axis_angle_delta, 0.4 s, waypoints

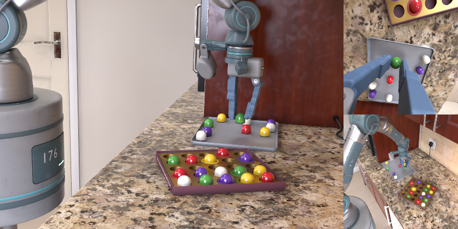R 561 236 77, -1 0 -100, -100 7 1, 24. Camera 727 -977 361, -26 94 -23, 96 27 2

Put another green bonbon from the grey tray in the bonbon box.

position: 4.2 -14.9 -0.2; rotation: -0.33 0.94 -0.05 0.1; gripper: 2.3
